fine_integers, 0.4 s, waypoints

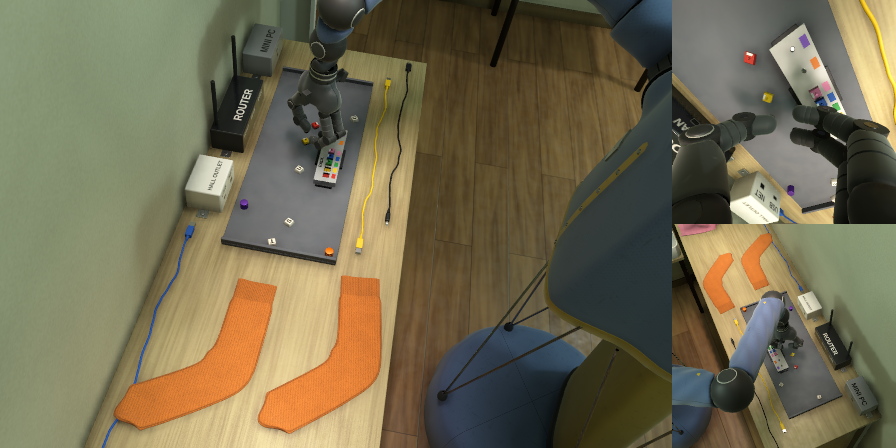R 764 -47 69, 8 2 -100, -94 33 -7, 16, tips 0 -20 158, 15 19 160, -15 19 160. Camera 315 925 1098, 21 -58 -79, -89 -44 8
76389,-4694,6873,-17722,25034,-445,1648,0,-2019,15847,1517,1900,16048,-1517,1858,15953

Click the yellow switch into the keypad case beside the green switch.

79138,-6130,4209,-14990,27573,-65,1614,0,-2022,15851,1517,1885,16055,-1517,1806,15932
